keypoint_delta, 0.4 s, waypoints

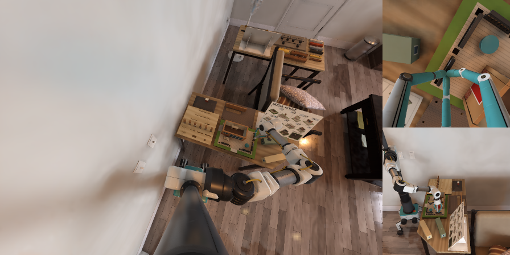R 596 1147 352, 0 100 0, -94 0 34, 1, tips 0 -7 200, 6 4 199, -6 4 200. Base. Camera 1212, -1 93 36, 100 1 0

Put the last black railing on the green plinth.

R499516501496499501504499498t500510496i489493495m511494496 B500501500
